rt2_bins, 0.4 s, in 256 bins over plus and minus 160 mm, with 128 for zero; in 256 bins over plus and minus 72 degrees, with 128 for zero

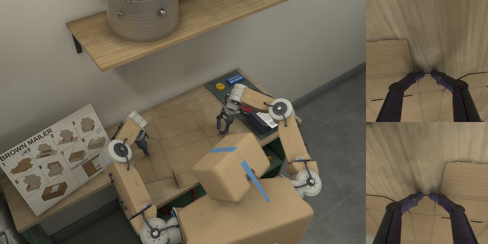R 548 -189 15, 9 20 -97, -100 -1 -10, 10, tips 0 -15 146, 0 12 145. L 541 196 15, 11 -20 -97, 99 2 11, 11, tips 0 15 146, 0 -12 145. Base. Camera -386 334 1269, 62 -22 -75, -32 -95 0

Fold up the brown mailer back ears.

0 129 129 135 128 128 128 220 128 128 128 128 130 130 129 127 134 128 128 128 219 128 128 128 128 126 129 128 128 128
